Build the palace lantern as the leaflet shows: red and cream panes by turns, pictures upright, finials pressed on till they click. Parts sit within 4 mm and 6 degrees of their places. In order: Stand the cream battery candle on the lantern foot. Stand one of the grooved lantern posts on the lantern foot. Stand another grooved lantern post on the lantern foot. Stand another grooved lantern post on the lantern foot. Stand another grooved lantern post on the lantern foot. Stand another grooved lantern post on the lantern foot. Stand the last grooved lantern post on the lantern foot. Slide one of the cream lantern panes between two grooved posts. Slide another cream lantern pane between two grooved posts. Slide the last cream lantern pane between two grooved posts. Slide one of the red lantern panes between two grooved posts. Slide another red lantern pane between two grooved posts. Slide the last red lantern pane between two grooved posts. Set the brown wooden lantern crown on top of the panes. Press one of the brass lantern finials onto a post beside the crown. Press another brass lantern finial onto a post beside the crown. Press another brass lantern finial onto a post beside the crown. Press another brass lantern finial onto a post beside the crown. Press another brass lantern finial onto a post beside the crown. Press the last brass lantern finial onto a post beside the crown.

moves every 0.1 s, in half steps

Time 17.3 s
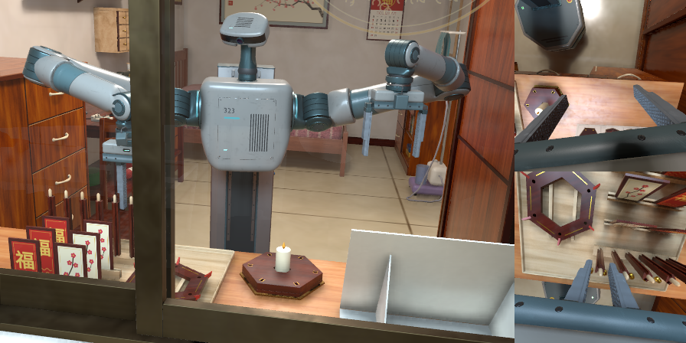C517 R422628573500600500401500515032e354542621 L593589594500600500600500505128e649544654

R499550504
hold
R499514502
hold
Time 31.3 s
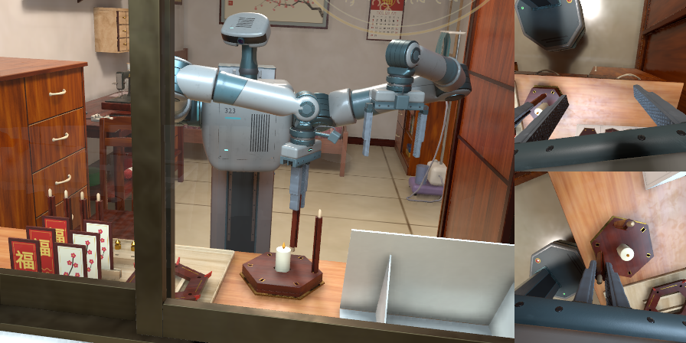C517 R532623576499600501441500420017e447542583 L593589594500600500600500505128e648543654

R538518501
hold
hold
hold
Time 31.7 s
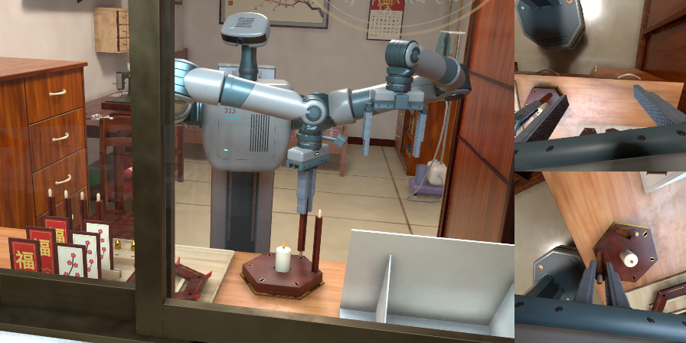C517 R536625576500600500438500422017e452543584 L593589594500600500600500505128e648543654

hold
R499498502
hold
R497502500
R496508502501500498500
R494516501
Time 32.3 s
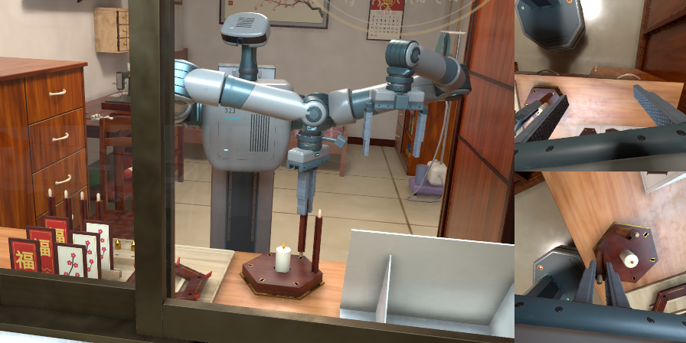C517 R536626575500600500438500422017e452544584 L593589594500600500600500505128e648543654

R496524502
R497526500
R499526502
R499520502
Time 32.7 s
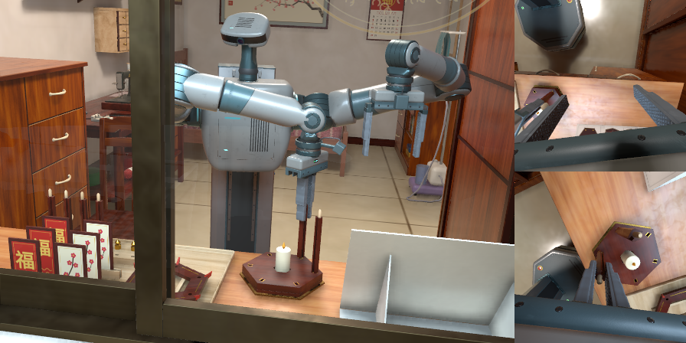C517 R535630575500600501438501422017e452546583 L593589594500600500600500505128e648543654

hold
hold
hold
R497500503500500500515
R497496503
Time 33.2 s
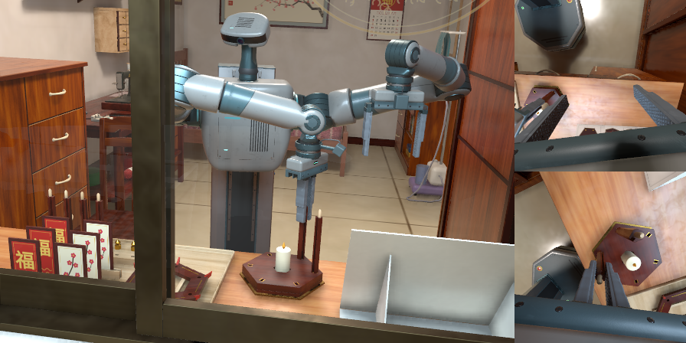C517 R535631575500600500438500422017e452547582 L593589594500600500600500505128e648543654

R497486503
R497468500
R497432500
R496404502
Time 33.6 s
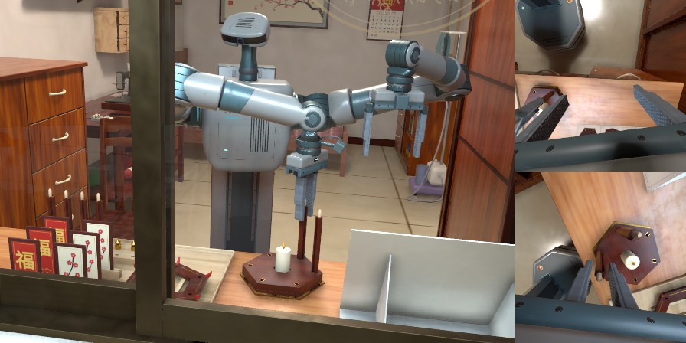C517 R535627575500600500438500422032e451545583 L593589594500600500600500505128e648543654

R482394503
R461404504500502500500
R422432503500510500500
R382462501501518498500e390466505
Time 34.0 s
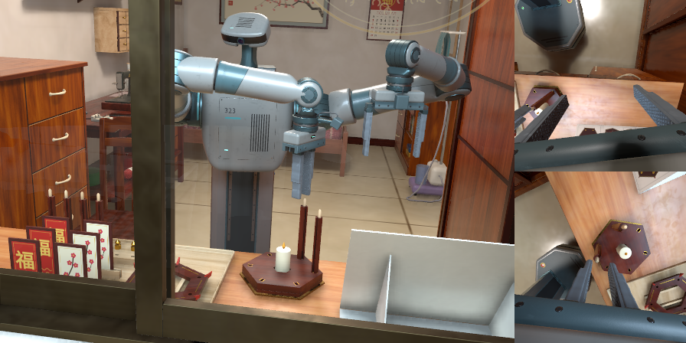C517 R531613575500600500437500423032e446537585 L593589594500600500600500505128e648543654

R347482503500530500500e357474506
R324494502500538500500e336480513
R314500505502542501500e329488522
R310502504502544501500e325492532
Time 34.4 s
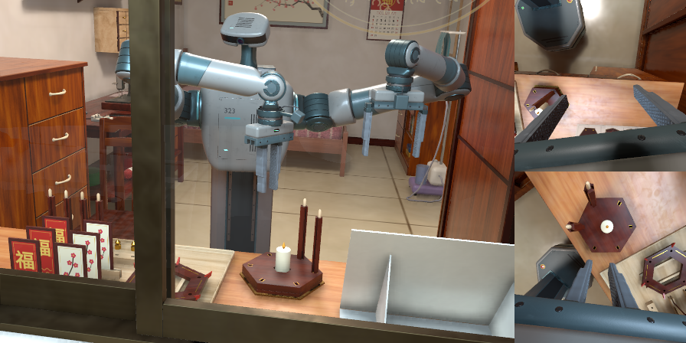C517 R507611575501600500424501435032e422533587 L593589594500600500600500505128e648543654

R310502507502546501500
R309502505502546501500
R309502505502546501500
R306504506502546501500
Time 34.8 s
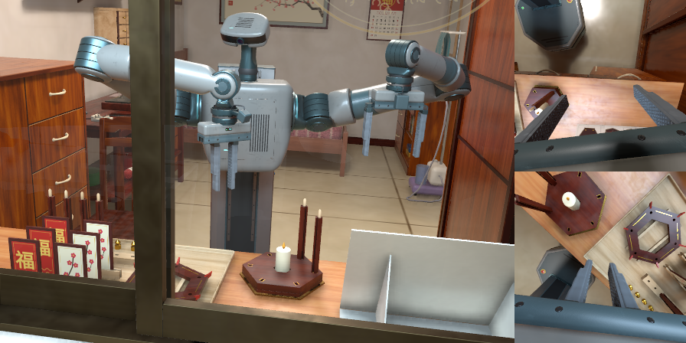C517 R478611575501600500411501454032e395533594 L593589594500600500600500505128e649544654

R307504504502546501500e339520582
R307504504500546503500
R309502505500546503500
R309502505500546503500
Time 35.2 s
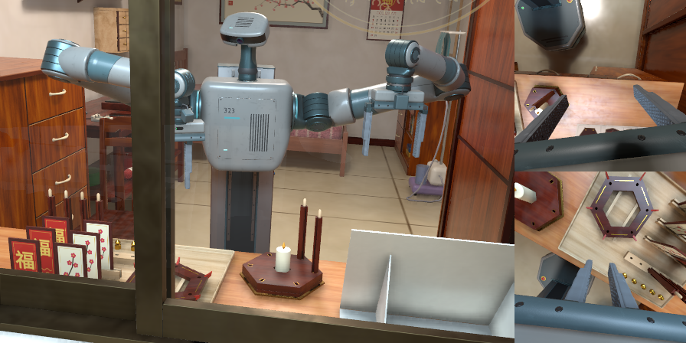C517 R449612576501600500403501477032e370537608 L593589594500600500600500505128e649544654

R309502505502546501500e371546609
R310504504502546501500e383550611
R314504505502544501500e397552609
R326510504500542503500e413556599
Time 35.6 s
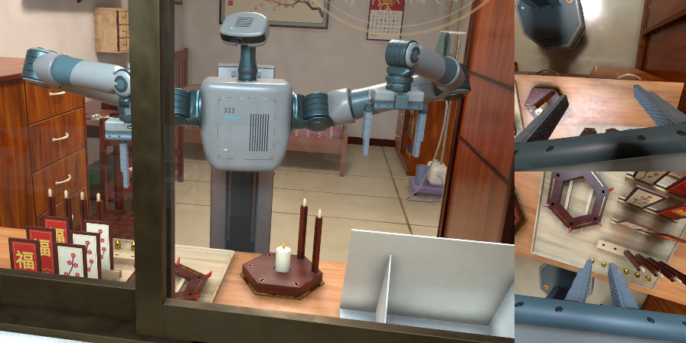C517 R421612576501600500400501501032e350544625 L593589594500600500600500505128e649543654

R357530504500530503500e434552580
R394554503500520503500
R436582502
R467598502
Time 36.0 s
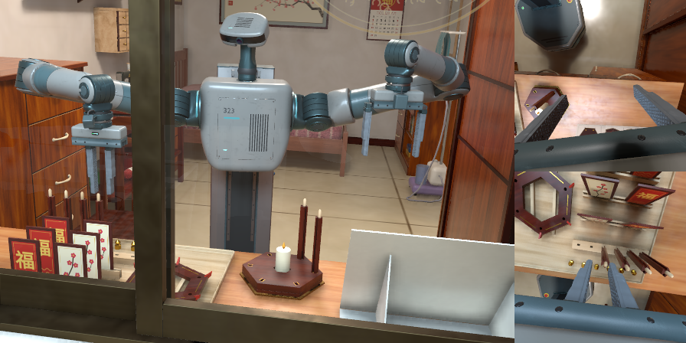C517 R402619576501600500401501514032e341552636 L593589594500600500600500505128e648544654

R486594501
R496574502
R499544502
hold
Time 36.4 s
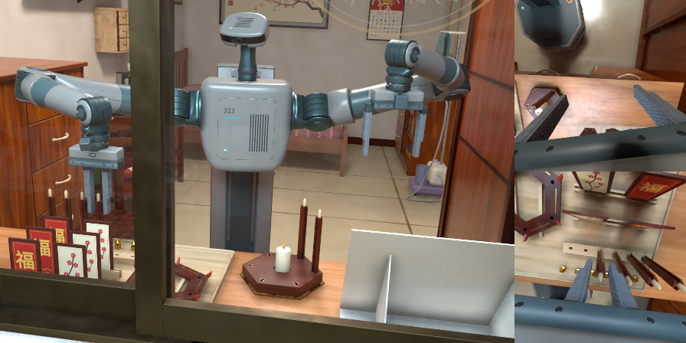C517 R400632576500600501401500515032e340558635 L593589594500600500600500505128e648544654

hold
hold
hold
hold
R500498503500500500468
